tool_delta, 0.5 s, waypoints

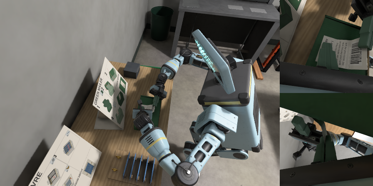R 116 854 641, -27 16 -95, 85 51 -16, 0. L 36 868 621, 3 57 82, 100 2 -5, 0. Base. Camera 1833, 2 76 65, 100 -2 0

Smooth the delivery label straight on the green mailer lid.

R500500500500500500499 L493503530500500500500 B500500500
